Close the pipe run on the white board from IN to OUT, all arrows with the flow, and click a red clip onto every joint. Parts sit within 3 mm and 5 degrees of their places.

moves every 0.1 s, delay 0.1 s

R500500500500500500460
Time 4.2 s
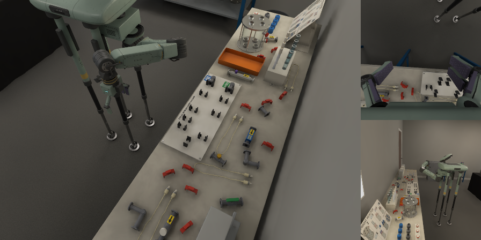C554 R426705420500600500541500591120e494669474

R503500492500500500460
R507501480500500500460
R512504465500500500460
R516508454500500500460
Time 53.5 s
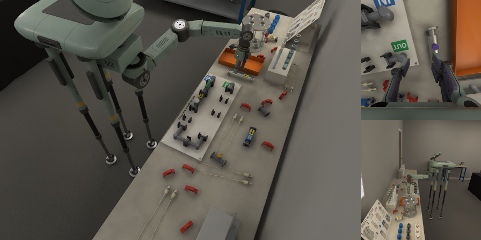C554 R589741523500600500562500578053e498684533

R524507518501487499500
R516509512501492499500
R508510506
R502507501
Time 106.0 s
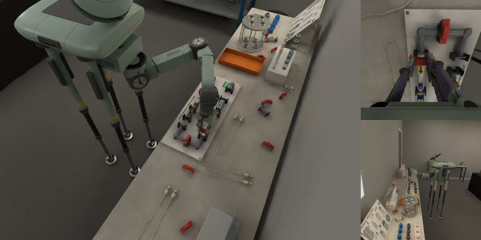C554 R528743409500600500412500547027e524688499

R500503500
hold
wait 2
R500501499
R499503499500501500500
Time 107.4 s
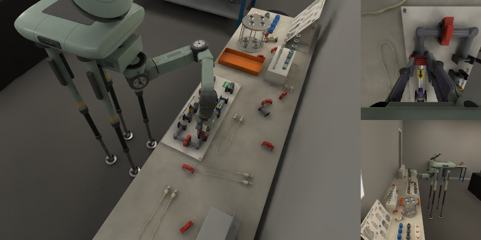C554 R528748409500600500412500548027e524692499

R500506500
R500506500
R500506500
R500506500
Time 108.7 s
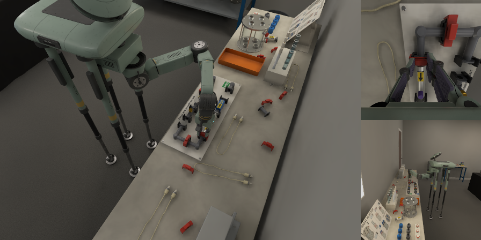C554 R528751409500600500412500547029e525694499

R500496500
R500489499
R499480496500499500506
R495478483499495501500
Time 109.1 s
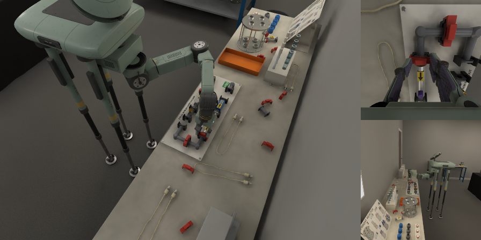C554 R528750409500600500412500547042e525693499

R492481466497491501500
R489488453496486502500
R487493447495484502500
R485497444494482502500
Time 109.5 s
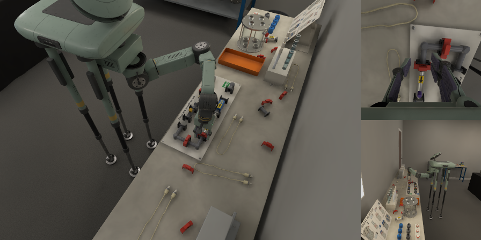C554 R525742397498600497407500537048e527689489

R485500445494482501500
R486500444493482500500
R486500443493482500500
R486500442493482500500
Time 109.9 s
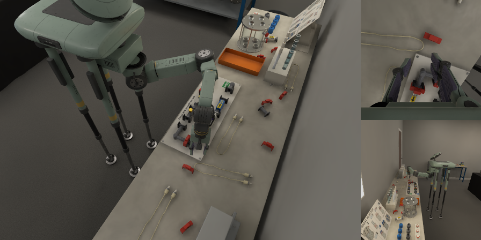C554 R519741374498599489401500513048e530687471

R486500443493482500500
R487500444493482499500
R486500443493482499500
R486501443494482498500e489501453
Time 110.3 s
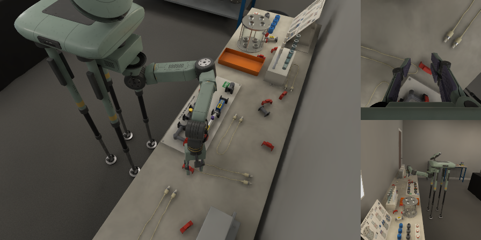C554 R514741351502598480401500487048e528685452

R487500443494482498500
R487501444494482497500
R487501444493482497500
R486503443494482497500
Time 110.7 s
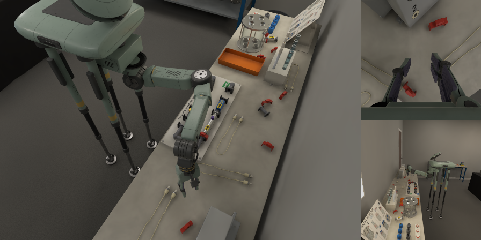C554 R508741328510596474407500463048e522685432

R488504445494483496500
R490508454495486496500
R493512466496490497500
R497512482498494498500
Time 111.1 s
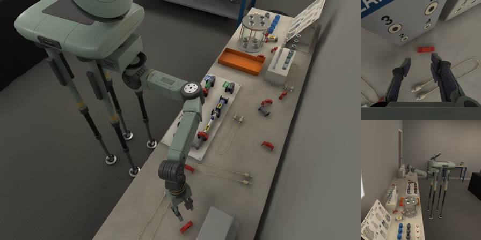C554 R503743307520594471418500443048e511686412

R500510494
R501507500
R501505500
hold
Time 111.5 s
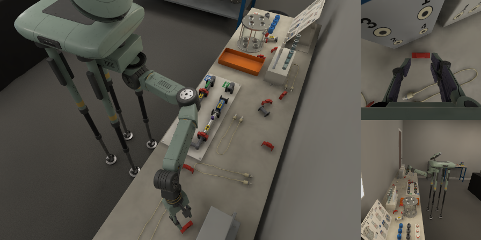C554 R502747302524593471421501438048e508688408

R500501500
hold
hold
R503510497
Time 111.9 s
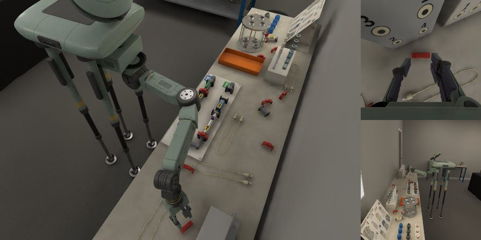C554 R502747302524593471421501438048e508688408

R505519495499500501500
R505523494
R505519494500499501460
R503512495500499500460
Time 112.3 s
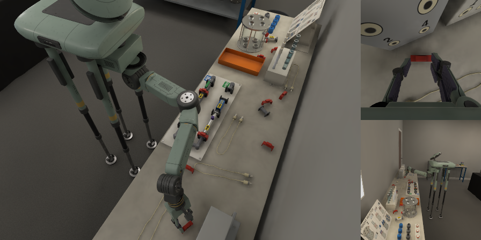C554 R504754300523593470421499438048e508692407

R502507498500500500460
R501503500500500500460
R500501500500500500462
hold
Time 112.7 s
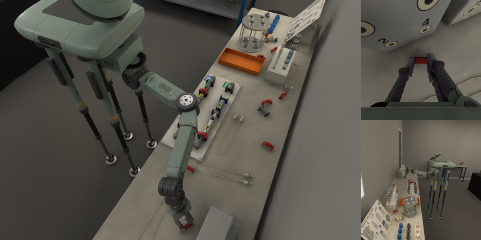C554 R504757299523593471422499438028e507694406

hold
hold
hold
R500487500
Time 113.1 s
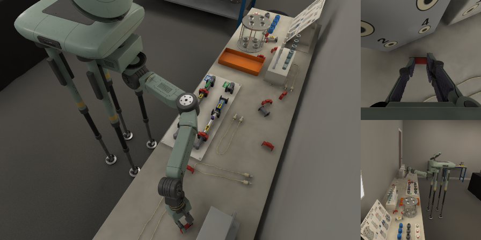C554 R504757299523593471422500438027e507694406

R500473501
R501458508500503500500
R502455517500506500500
R504460532500509500500
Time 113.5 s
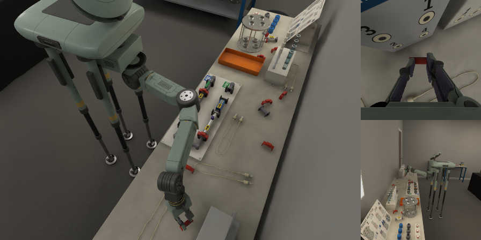C554 R504745301522593470420499440027e507690407

R504469545500511500500
R505482553500511500500
R505488556501512500500
R506494558501512501500
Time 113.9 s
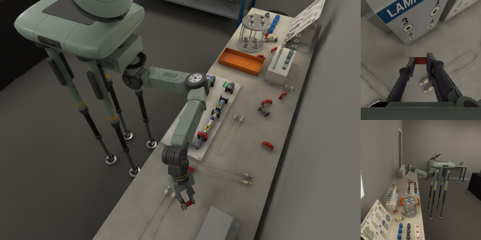C554 R506734319518592466412500452027e517681424

R505498557501512501500
R505501559501511501500
R505501559501512500500
R505501557501512500500
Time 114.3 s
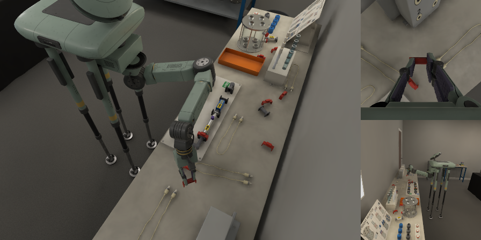C554 R508733343512592464406500467027e526680448

R505501558501512500500
R505501558501511501500e503516561
R505500558501511501500e499518561
R505501558501512501500e494517561
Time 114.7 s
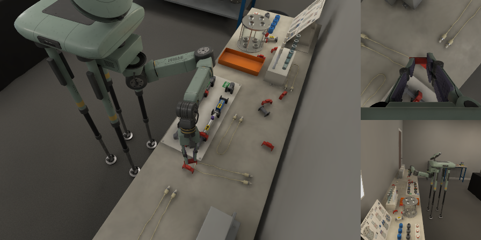C554 R510733366507592462401500483027e529683473

R505501559501512500500e489517562
R505501558501512500500
R505500558501512501500
R505500558500512501500
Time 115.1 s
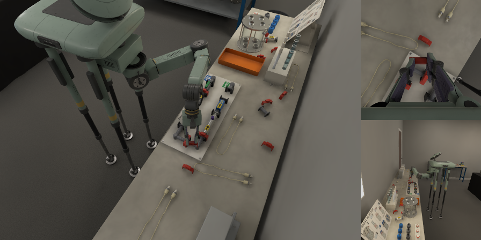C554 R512733390501593462400501500027e525691498

R505501557500512501500
R505501558501512500500
R505501559501512500500
R505500558501511500500
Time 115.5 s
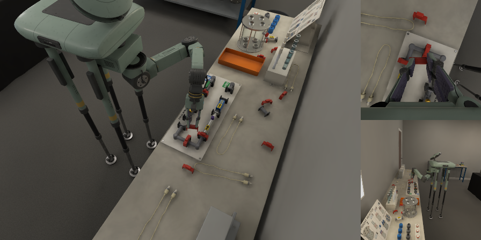C554 R514733413494592462401500516027e513700521

R506500559501512501500
R506501558501512501500
R505503557500512501500
R505507558500512500500
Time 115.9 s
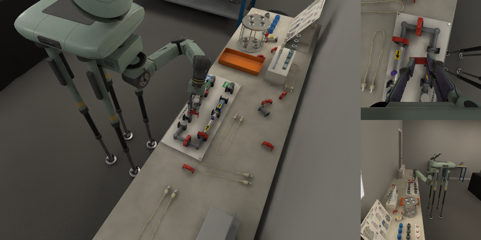C554 R516733437488593464405500532027e498709536

R505511555501511500500e462515523
R504519542501509500500e467504518
R503523528501507500500e476505512
R502520514
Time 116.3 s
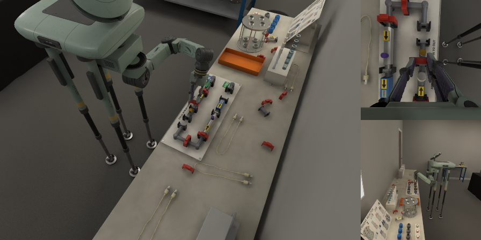C554 R518738456483592466411500545027e483716546

R501513505
R500507500
R500504500500501500500
R500502500
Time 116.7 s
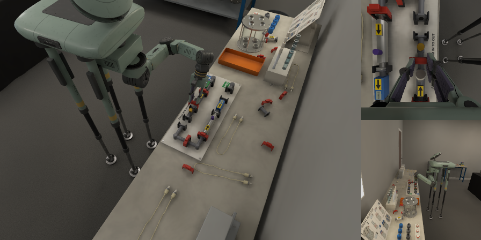C554 R518743459482593467412500547027e479719547

hold
hold
R500499499504500498500
R500498499507501497500
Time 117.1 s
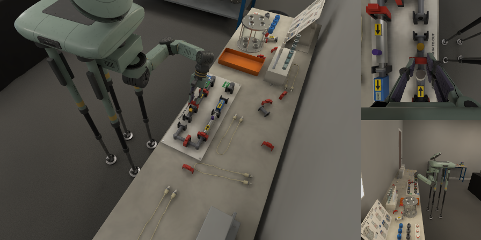C554 R518744459482593467412500548027e479719547

R499498499507502497500
R499499499505501498500
hold
hold
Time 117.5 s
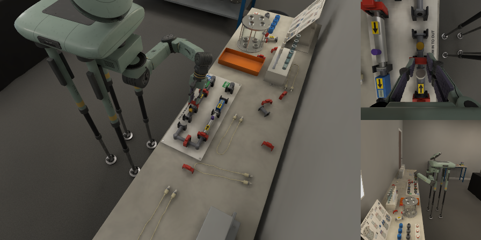C554 R518743458485596476413499549027e482714547

hold
R501501501
R501503501
R501504501
R500505501
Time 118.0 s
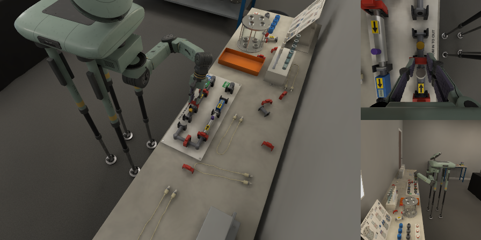C554 R518744458485596476413499549027e482714546

R500506501
R500506500
R500506500
R500506500
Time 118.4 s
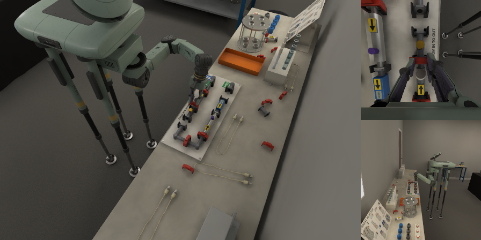C554 R518746459485596476413499549027e482716547

R500506500
R500506500
R500506500
R500506500
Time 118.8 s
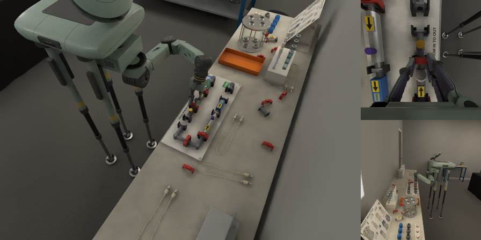C554 R518748459485596476413499549027e481717547

R500506500
R500506500
R500506500
R500508500
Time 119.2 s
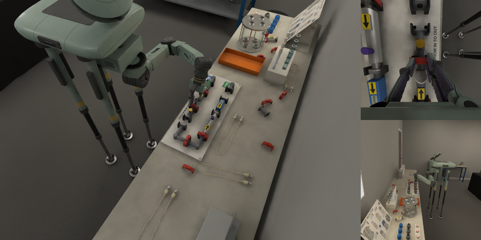C554 R518751459485596475413499549027e481718547

R500510500
hold
hold
hold
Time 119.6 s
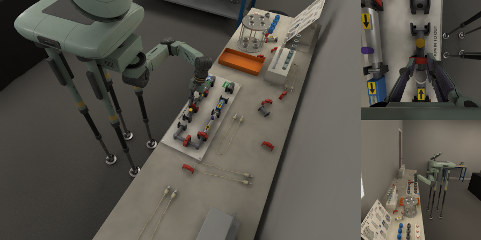C554 R518751459485596474413500549027e480719547

R500509499501501500500
hold
hold
R500505500501500500515
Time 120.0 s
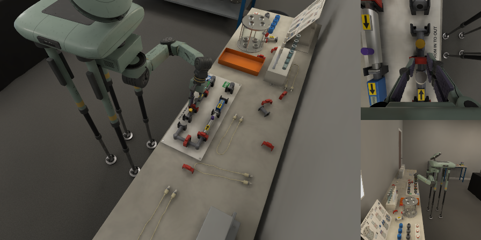C554 R518751459485596474413500549027e480719547

R500501500
R500499500
R500496500
R501488500
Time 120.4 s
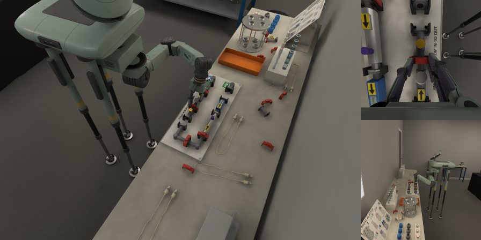C554 R518751459485596475413499549040e481719547

R503479498501500499500
R515477488502495499500
R528481476504489498500
R538490468505485498500
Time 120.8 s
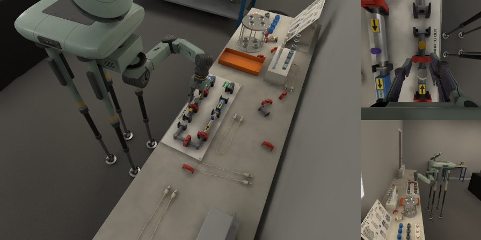C554 R520744457487596476412500547042e485713545

R542496464506483497500
R544499462506481497500
R544500462507481498500
R545501462507481498500
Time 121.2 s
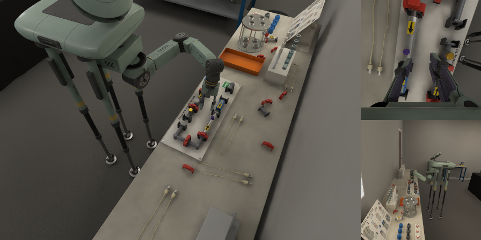C554 R537741443494598482403499525042e502702533

R545501462507481498500
R544501463507481498500
R543501464507481499500
R543503464507481499500
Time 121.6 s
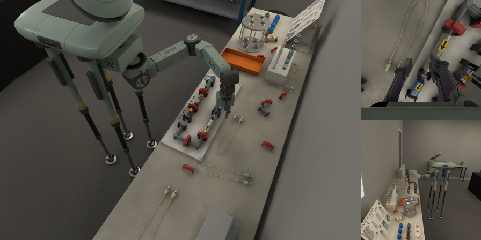C554 R555741428499600492400499499042e517694514

R539507468506483500500
R527513478503489499500
R513517490501495499500
R504514498
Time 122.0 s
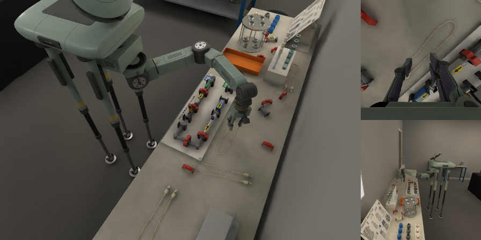C554 R570744415499600500403499477042e526691493

hold
hold
hold
hold
